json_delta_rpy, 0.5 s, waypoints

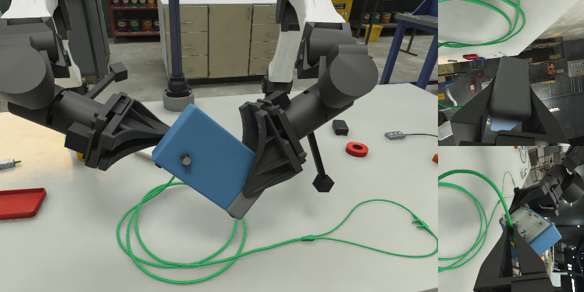R 514 -4 1002, 14 90 -41, 12 39 91, 9. L 578 107 948, 26 -87 -43, 94 13 31, 47. Camera 924 26 1231, -85 10 -52, 11 99 2

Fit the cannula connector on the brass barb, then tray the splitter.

{"right": {"position": {"x": 3.3, "y": -0.4, "z": -9.7}, "rotation": {"roll": 22.0, "pitch": -3.6, "yaw": -2.2}, "grip": 0.00}, "left": {"position": {"x": -0.2, "y": 2.9, "z": -4.4}, "rotation": {"roll": 0.9, "pitch": 0.8, "yaw": 1.0}, "grip": 0.49}}
